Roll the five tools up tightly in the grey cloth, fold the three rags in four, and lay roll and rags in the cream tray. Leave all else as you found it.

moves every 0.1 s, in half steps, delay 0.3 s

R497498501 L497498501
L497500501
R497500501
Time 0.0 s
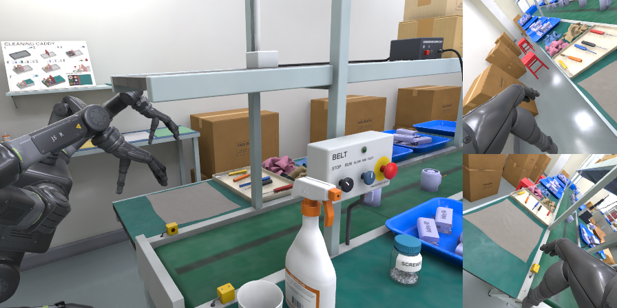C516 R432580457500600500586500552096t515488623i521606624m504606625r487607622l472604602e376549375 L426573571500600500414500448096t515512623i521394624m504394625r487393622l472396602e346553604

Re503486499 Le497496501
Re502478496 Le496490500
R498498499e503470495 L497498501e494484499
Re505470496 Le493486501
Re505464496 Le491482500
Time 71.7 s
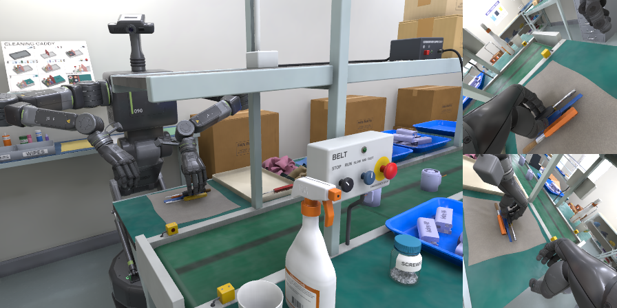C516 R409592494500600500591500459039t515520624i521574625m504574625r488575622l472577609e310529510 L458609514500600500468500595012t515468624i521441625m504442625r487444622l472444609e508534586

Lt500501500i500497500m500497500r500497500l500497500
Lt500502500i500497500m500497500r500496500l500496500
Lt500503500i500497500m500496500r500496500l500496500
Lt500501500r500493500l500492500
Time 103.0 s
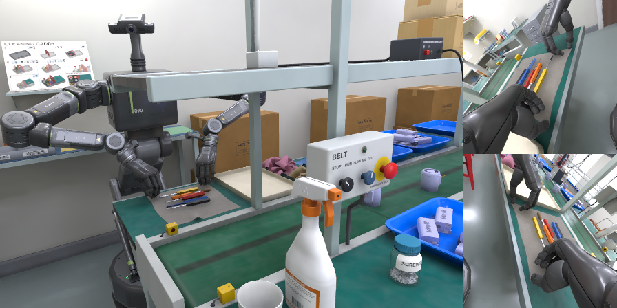C516 R419614524504600500597496476018t516530625i521564625m504563625r488564622l472567609e321546508 L466614551499600497524503597020t516471625i521436626m504436626r487435622l472434609e526536626

hold
Rt499506500i500495500m500496500r500495500l500495500 L500502500t500494500i500506500m500506500r500505500l500506500
R502500501t500504500
Rt500504500i500495500m500496500r500494500l500495500 L501502498t500493500i500506500m500506500r500505500l500506500
Rt500505500i500494500m500496500r500494500l500495500 Lt500492499i500506499m500506499r500506500l501506500
Ri500495500m500496500r500494500l500495500 Lt500492499i500506500m500506500r500505500l500506500
Rt500505500i500494500m500496500r500494500l500495500 Lt500492499i500505500m500506500r500506500l500506500
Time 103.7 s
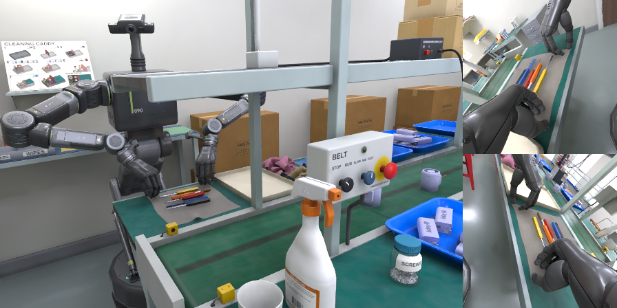C516 R419614525503600499597497476012t515533625i521560625m504560625r488560622l472563609e321546508 L466614551499600497524503597012t515468625i521441626m504441626r487440622l472439610e526536626

Rt500507499i500494499m500495500r500494500l501495500 Lt500494499i500505500m500505500r500506500l500506500
Rt500507499i500494499m500495500r500494500l501495500 Lt500494500i500506499m500506500r500506500l501506500
Rt500506500i500495499m500495500r500495499l500495500 Lt500494500i500506499m500505500r500506500
Rt500506500i500495499m500495500l500495500 Lt500493500
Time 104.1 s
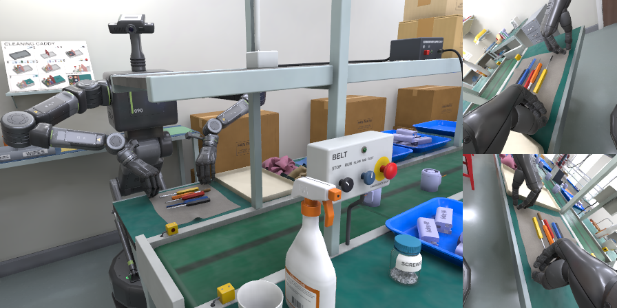C516 R419614525503600500597497476003t515536625i521554626m504555625r488553622l472557609e321546508 L466614551499600497524503597000t515461625i521447626m504448626r487446622l472446610e526536625

Rt500508500m500495500l500496500 Lt500494499i499503499
Ri500498500m500498500 Lt501484495i498509497m500505498
R501502498t502515495i499493498m500497499 Lt503472489i498514494m500507496
Rt503527489i498486494m501492496 Lt504466485i498518492m501509495
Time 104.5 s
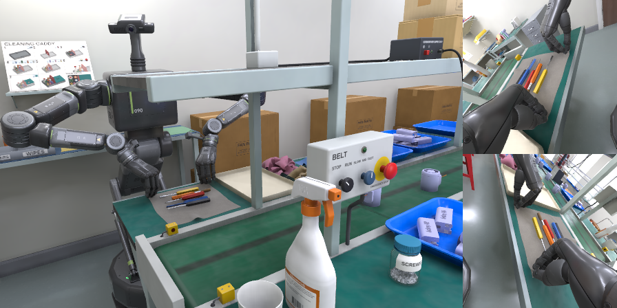C516 R419614525504600500597496476000t514540626i521549625m504550626r487547621l472550609e321546508 L466614551499600497524503597000t515459626i522450625m504452626r487453622l473451610e526536625

Rt504534485i497482492m501490495 Lt504468485
hold
hold
R500500500 L497500501
